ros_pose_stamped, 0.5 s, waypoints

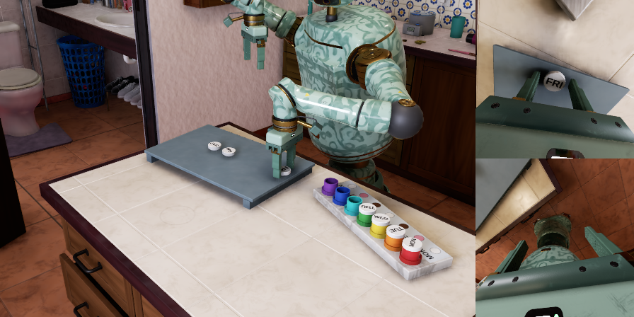R 354 -97 225, 0 0 -100, 0 -100 0, 110. L 439 344 50, 0 0 -100, 84 55 0, 56. Base. Camera 974 1478 701, -30 -84 -44, -94 34 -1
right_pose: {position: {x: 0.3544, y: -0.0968, z: 0.2245}, orientation: {x: 1.000, y: 0.000, z: -0.001, w: 0.000}}
right_gripper: {position: 0.1100}
left_pose: {position: {x: 0.4392, y: 0.3443, z: 0.0502}, orientation: {x: -0.476, y: -0.879, z: 0.002, w: 0.000}}
left_gripper: {position: 0.0559}
base: {forward: 0.0000, left: 0.0000, turn_left: 0.000}

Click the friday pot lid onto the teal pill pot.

right_pose: {position: {x: 0.3540, y: -0.0970, z: 0.2248}, orientation: {x: 1.000, y: 0.000, z: -0.001, w: 0.000}}
left_pose: {position: {x: 0.4391, y: 0.3442, z: 0.0506}, orientation: {x: -0.475, y: -0.880, z: -0.001, w: 0.002}}
left_gripper: {position: 0.0339}
base: {forward: -0.0001, left: 0.0002, turn_left: 0.000}
